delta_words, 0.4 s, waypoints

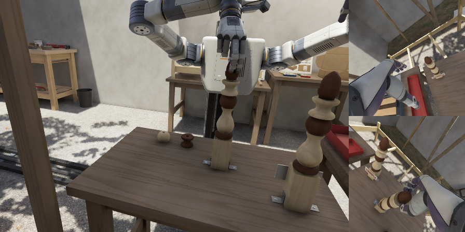R 174 73 630, 0 100 1, -8 1 -100, 36, tips 16 21 124, 24 72 125, 7 73 125, -10 42 56, -22 42 51. L 442 -66 564, 0 100 0, 8 0 100, 96, tips 15 12 123, 21 -106 124, 4 -106 125, -13 -107 122, -28 -104 102. Base. Camera 1131, 1 35 94, 100 -4 0

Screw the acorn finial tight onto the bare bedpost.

R up 1 near 1 tipnear 1 ccw 55 open 4t500498500i500503500m500502500r500498506l500498505 L right 0 B500500500
